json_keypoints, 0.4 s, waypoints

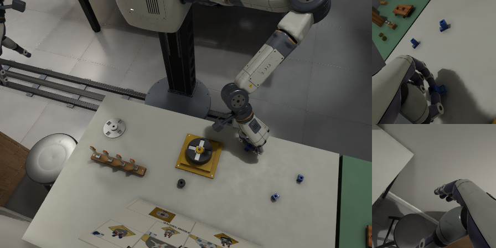R 541 -253 290, 0 0 -100, 100 0 0, 96, tips 15 -12 123, 21 106 124, 4 106 125, -13 107 122, -28 104 102. L 463 498 22, 0 0 -100, -40 -92 0, 2, tips 18 -33 106, 20 -58 108, 6 -43 67, -9 -40 59, -21 -40 53. Camera 850 448 834, -44 -21 -87, -32 94 -7
{"right": {"points": [540.8, -253.3, 410.4, 482.6, -253.3, 290.4, 598.6, -253.3, 290.3], "thumb": [14.9, -12.0, 123.1], "index": [21.1, 105.6, 124.2], "middle": [3.9, 106.3, 125.3], "ring": [-12.5, 106.7, 121.6], "little": [-28.1, 104.4, 102.2]}, "left": {"points": [462.8, 498.1, 141.7, 458.7, 487.8, 21.7, 467.6, 508.2, 21.7], "thumb": [18.1, -33.3, 106.2], "index": [19.7, -57.8, 108.1], "middle": [6.3, -43.5, 66.8], "ring": [-9.4, -40.2, 59.1], "little": [-21.1, -39.8, 53.4]}}

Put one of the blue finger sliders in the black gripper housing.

{"right": {"points": [540.7, -253.0, 410.1, 482.6, -253.0, 290.1, 598.6, -252.9, 290.0]}, "left": {"points": [474.7, 477.8, 163.8, 469.6, 470.5, 43.7, 480.5, 487.2, 43.9], "thumb": [18.1, -38.2, 103.3], "index": [20.4, -50.2, 104.1], "middle": [6.3, -43.5, 63.3], "ring": [-10.4, -41.5, 56.7], "little": [-21.2, -40.9, 51.1]}}
